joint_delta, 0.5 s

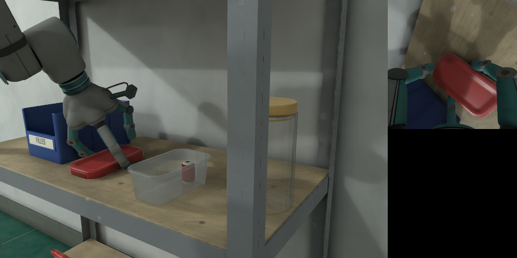R joints -40 61 47 27 -40 29 -108, 705 392 33, 48 0 -88, -88 0 -48, 103, tips 0 -58 178, 55 28 179, -57 29 179. Camera 184 -218 265, 79 57 -23, 58 -81 -2

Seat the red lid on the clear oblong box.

R500497503501498499501502t500496500i498504500m504504500
